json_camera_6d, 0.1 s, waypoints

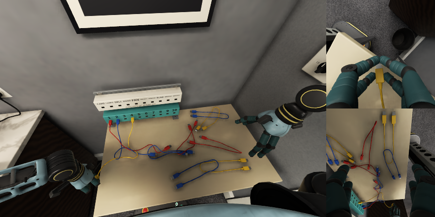R 326 107 466, -26 61 75, -2 77 -64, 112, tips 18 -66 131, 19 66 131, -19 66 131, -19 -66 131. L -312 317 534, -3 66 75, -71 -54 45, 0, tips 19 5 131, 19 -8 131, -19 -16 131, -19 13 131. Base. Camera 1449, 0 -64 -77
{"right": {"position": [0.326, 0.107, 0.466], "rotation": [0.965, 0.179, 0.190, -0.017, 0.771, -0.637], "gripper": 0.112, "thumb": [0.018, -0.066, 0.131], "index": [0.019, 0.066, 0.131], "middle": [-0.019, 0.066, 0.131], "ring": [-0.019, -0.066, 0.131]}, "left": {"position": [-0.312, 0.317, 0.534], "rotation": [-0.699, 0.521, -0.490, -0.715, -0.537, 0.448], "gripper": 0.000, "thumb": [0.019, 0.005, 0.131], "index": [0.019, -0.008, 0.131], "middle": [-0.019, -0.016, 0.131], "ring": [-0.019, 0.013, 0.131]}, "base": [0.000, 0.000, 0.000]}

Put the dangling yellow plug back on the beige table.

{"right": {"position": [0.327, 0.107, 0.467], "rotation": [0.967, 0.177, 0.184, -0.020, 0.771, -0.637], "gripper": 0.112, "thumb": [0.018, -0.066, 0.131], "index": [0.019, 0.066, 0.131], "middle": [-0.019, 0.066, 0.132], "ring": [-0.019, -0.066, 0.131]}, "left": {"position": [-0.239, 0.336, 0.515], "rotation": [-0.214, 0.635, -0.742, -0.977, -0.144, 0.158], "gripper": 0.000, "thumb": [0.019, 0.002, 0.130], "index": [0.019, -0.004, 0.129], "middle": [-0.019, -0.011, 0.129], "ring": [-0.019, 0.008, 0.129]}, "base": [0.000, 0.000, 0.000]}
